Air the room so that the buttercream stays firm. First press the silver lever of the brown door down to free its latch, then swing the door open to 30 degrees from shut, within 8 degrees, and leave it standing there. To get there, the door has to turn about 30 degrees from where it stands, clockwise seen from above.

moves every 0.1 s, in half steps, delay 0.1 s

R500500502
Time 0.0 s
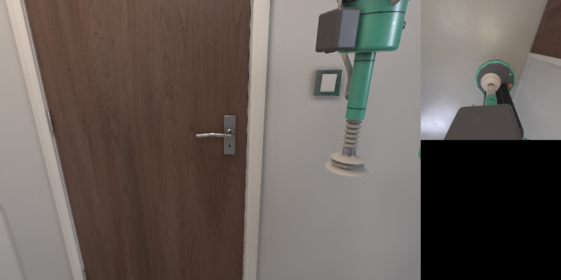C516 R536523315499600500482499598040e603416333

R497498514502500500500
R491496533508502502500
R481496559512504503500
R472496582516504503500
R466494599520504504500
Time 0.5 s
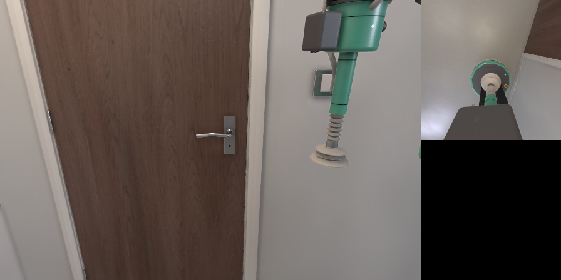C516 R533523324498600507484493598040e602416334

R464494607520504504500
R463494611520504504500
R463496611521504505500
R463496611521504505500
R463496611521504505500
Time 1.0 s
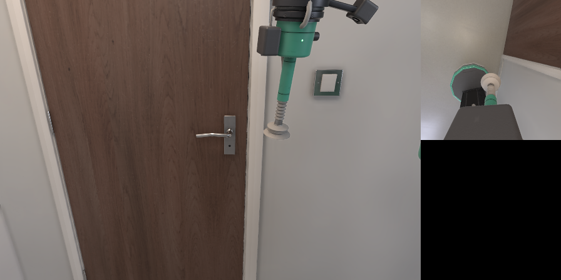C516 R524521352496597524488476596040e597418337

R463496611521504505500
R463498611521504505500
R463498611521504505500
R463500611519502506500
R463500611521502507500
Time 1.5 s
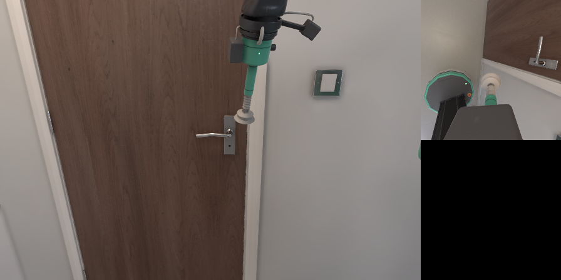C516 R514521381494591541493459591040e588421342

R465500611521504505500
R464500609521504505500
R464502609521504505500
R463504611521504507500
R465506611519504506500
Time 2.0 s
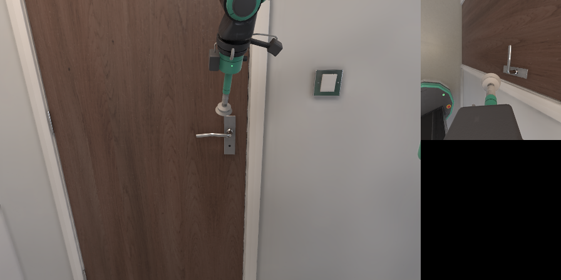C516 R505521410493582557497443582040e578427349

R466508609520504504500
R464510609521504505500
R465510605521504505500
R468512597521504507500
R474510580519502506500
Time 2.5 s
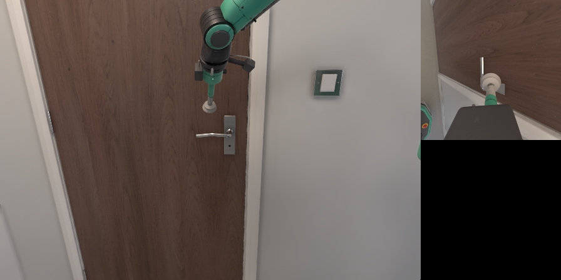C516 R496523439493571570503430571040e566439360

R481508557516502503500
R491502533510500502500
R497500512505500503500
hold
hold
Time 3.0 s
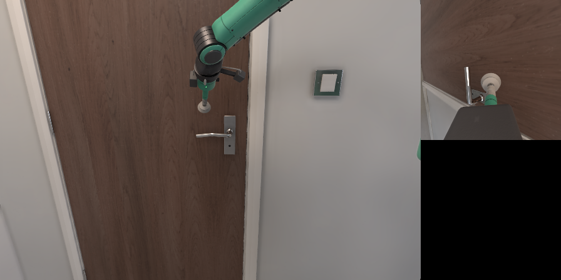C516 R492525450492564577506424564040e561447365

R502498498
hold
hold
R504498499
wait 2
R502502502
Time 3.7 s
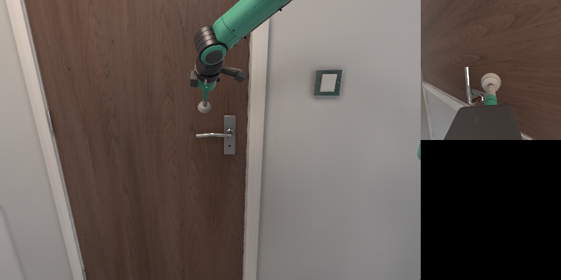C516 R492525450492564577506424564040e561447365

R501516513502500500500
R499536524504500501500
R497556534506502501500
R495568540508502502500
R496574536
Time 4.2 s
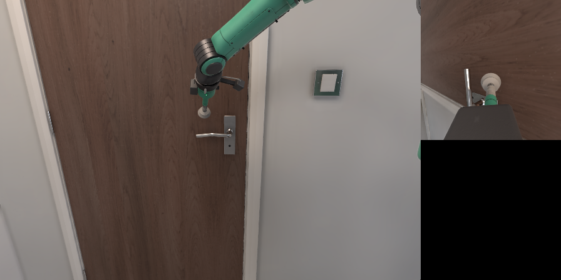C516 R491532454492562578506422562040e559452368

R496570526504500501500
R499558514
R501548504
R501538496
R502536490
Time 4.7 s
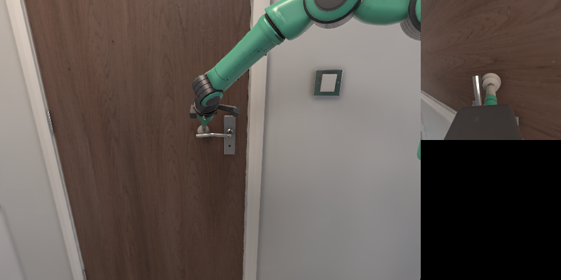C516 R490550460493560580507420560040e553467373

R502536490
R507552487
R514568483
R520574482
R527574481
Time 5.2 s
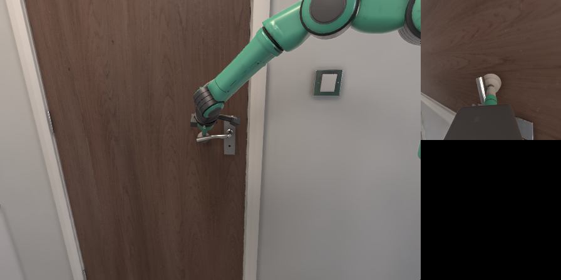C516 R490557460492559580508420560040e552472374

R533574481
R534566475
R532558468501502496500
R527548459500504498500
R525538452498504500500
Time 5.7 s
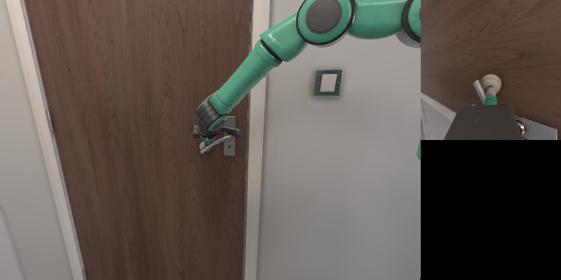C516 R491565457492560580509421560040e551474372

R519526443495502503500
R508518434492502507500
R491502422492502510500
R476486413491502512500
R469474409491502514500
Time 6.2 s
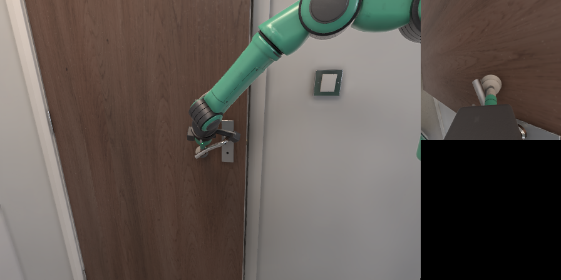C516 R488564444492565576516426565040e550470367

R469468409491502514500
R470470412490502516500
R471472416492504517500
R468478423494506519500
R464488422492506519500
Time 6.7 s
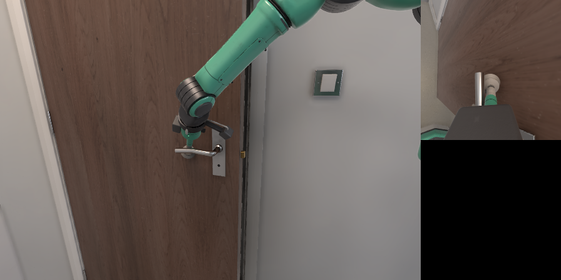C516 R478555421484570570528436571040e551460356

R462500420492506519500
R456502421493506521500
R454506420494506519500
R455508425494506519500
R460508438494506517500
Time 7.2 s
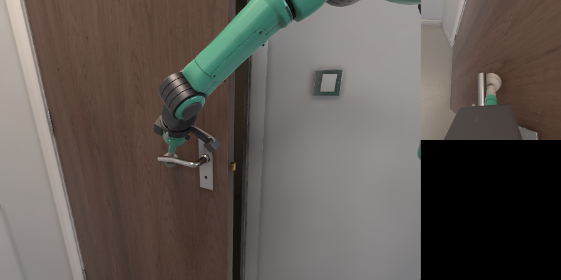C516 R467554401476571566542446573040e548461347

R464504449497506516500
R470502461497504514500
R476502470498504510500
R483502482498504508500
R490502492
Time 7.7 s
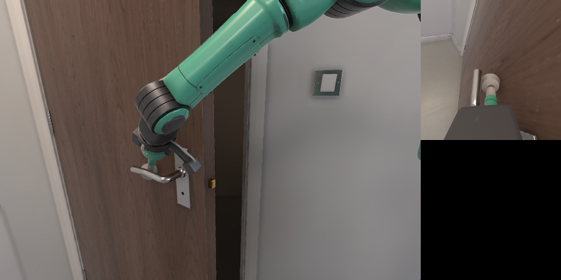C516 R457556387470569565552455572040e545467340

R496500499
R502498502500500502500
hold
hold
hold
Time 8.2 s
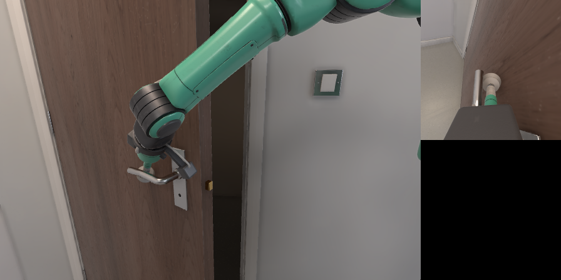C516 R456556386469569565554456572040e545468339

hold
R502480500
R505460497
R508434492500498502500
R514422483497498503500
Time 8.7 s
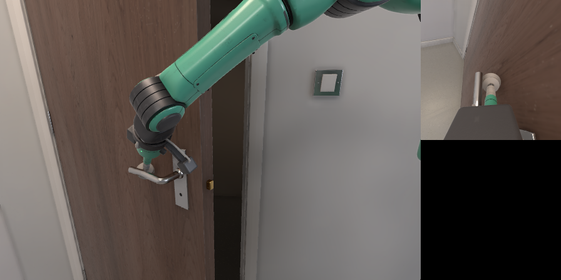C516 R456552386469569565554456572040e546465339

R513416462496498509500
R511422439495498511500
R509436420495498513500
R509450414495498515500
R506468428495498513500
